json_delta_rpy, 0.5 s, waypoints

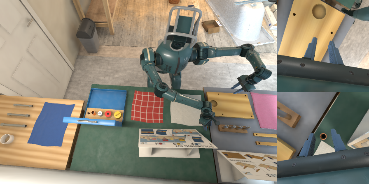R 598 137 895, 43 27 -86, 54 -84 0, 40. L 386 374 990, 1 -26 -96, -100 -2 -1, 30. Base. Camera 756 -372 1899, -45 5 -89, 13 99 -1

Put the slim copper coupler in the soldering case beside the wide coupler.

{"right": {"position": {"x": 0.3, "y": 0.0, "z": -26.1}, "rotation": {"roll": -0.1, "pitch": 0.0, "yaw": 0.0}, "grip": 0.29}, "left": {"position": {"x": -0.3, "y": -0.2, "z": 0.3}}, "base": {"forward": 0.0, "left": -0.1, "turn_left": 0.0}}
